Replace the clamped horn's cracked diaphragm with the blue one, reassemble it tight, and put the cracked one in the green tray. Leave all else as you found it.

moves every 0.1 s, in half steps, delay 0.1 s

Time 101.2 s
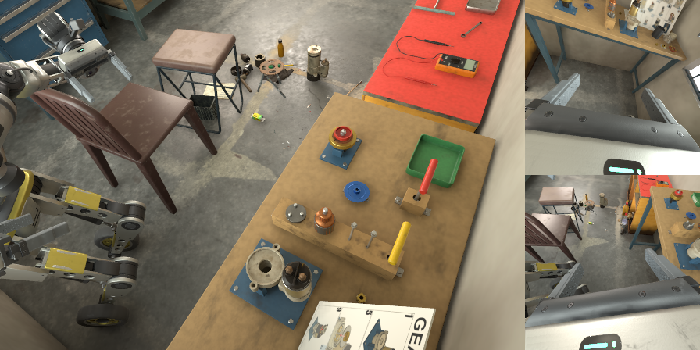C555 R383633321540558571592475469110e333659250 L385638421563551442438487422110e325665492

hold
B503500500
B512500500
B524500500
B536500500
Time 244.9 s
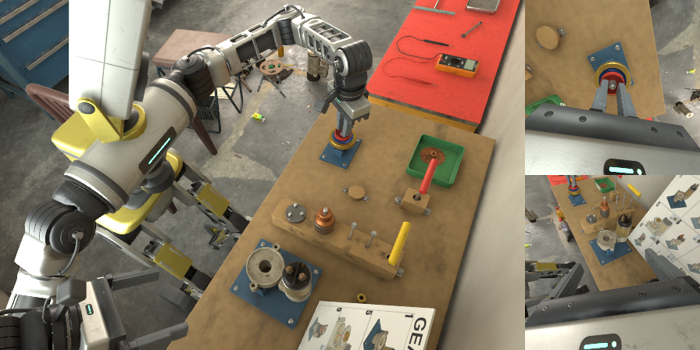C555 R451633284572558538560475424110e370659252 L535665394500600500451500587017e505628457

L500500500500390500500
L500500500500390500500e497494504
L500500500500390500500
L500498500500390500500
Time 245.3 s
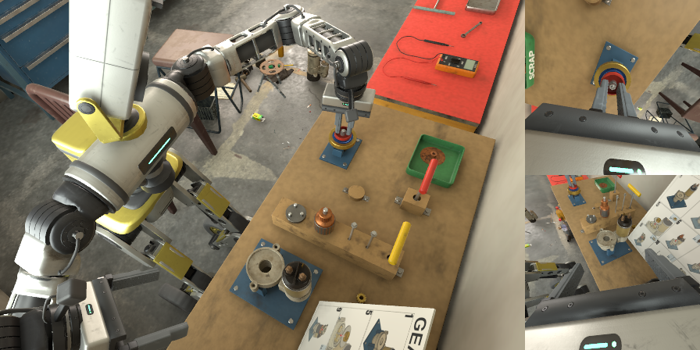C555 R451633284572558538560475424110e370659252 L535666394500600500402500522017e505628457

L500500498500390500500
L500500498500390498500
L500500500500390498500e497494504
L500500500500390500500
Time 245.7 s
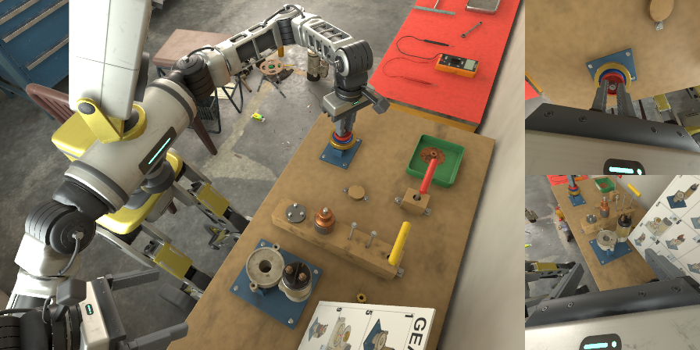C555 R451633284572558538560475424110e370659252 L535665394500600500418500443017e505628457

L500500500500388500500
L500502500500388500500
L500500500500390500500
L500500500500390500500
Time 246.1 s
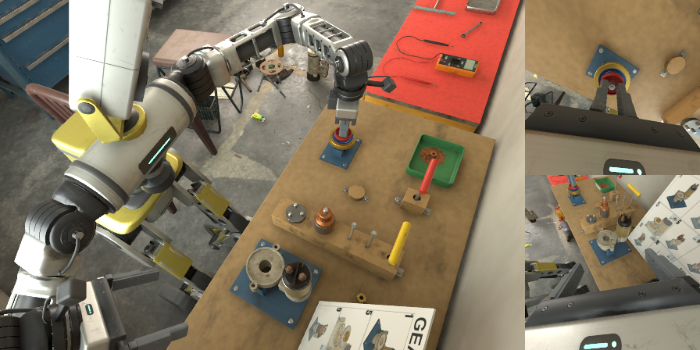C555 R451633284572558538560475424110e370659252 L535666394500600500488500401017e505627457

L500500500500390500500e497494504
L500500500500390498500
L500500500500392500500
L500500500500408500500
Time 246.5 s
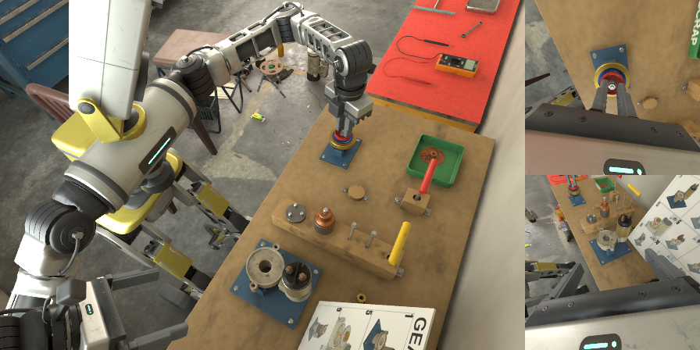C555 R451633284572558538560475424110e370659252 L535666394500600500565500424017e505626458

L500500500500426500500
L500500500500448500500
L500500500500470500500
L500500500500486500500
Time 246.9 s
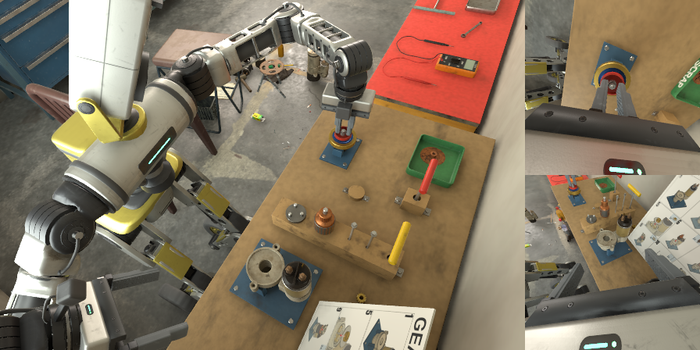C555 R451633284572558538560475424110e370659252 L535666394500600500594500465017e505627458

hold
hold
L500500500500500500483
hold
